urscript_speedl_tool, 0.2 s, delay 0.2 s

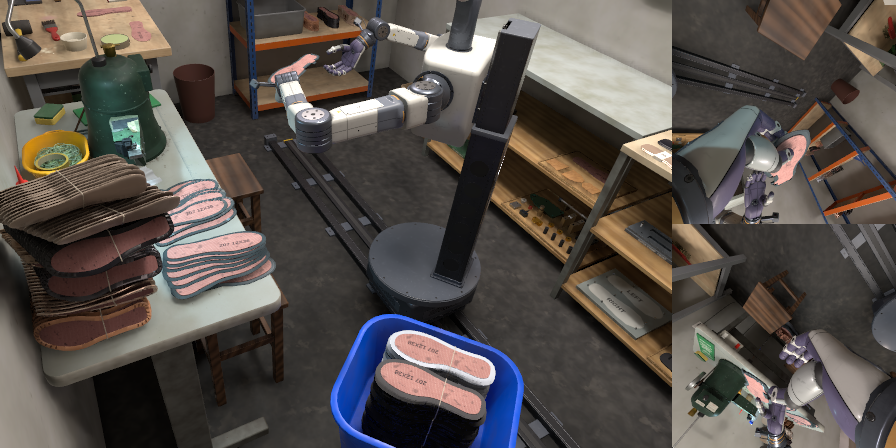R 20 793 1867, -85 -2 -53, -9 99 11, 47, tips 15 16 124, 21 78 125, 4 77 125, -12 78 122, -27 80 110. L -144 796 1679, -10 -10 99, 3 -99 -10, 0, tips 15 -39 124, 21 -54 126, 4 -53 124, -13 -50 122, -28 -50 110. Base. Camera 1706, 4 65 76, 100 -6 0

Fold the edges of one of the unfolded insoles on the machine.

speedl(in_tool([0.000, 0.000, 0.000, 0.00, 0.00, 0.00]), a=5) # right
rq_move(130) # right
set_thumb([0.000, 0.000, 0.000]) # right
set_index([0.000, 0.000, 0.000]) # right
set_middle([0.000, 0.000, 0.000]) # right
set_ring([0.000, 0.000, 0.000]) # right
set_little([0.000, 0.000, 0.000]) # right
speedl(in_tool([0.000, 0.000, 0.000, 0.00, 0.00, 0.00]), a=5) # left
rq_move(255) # left
set_thumb([0.000, 0.000, 0.000]) # left
set_index([0.000, 0.000, 0.000]) # left
set_middle([0.000, 0.000, 0.000]) # left
set_ring([0.000, 0.000, 0.000]) # left
set_little([0.000, 0.000, 0.000]) # left
set_base([0.000, 0.000, 0.00])
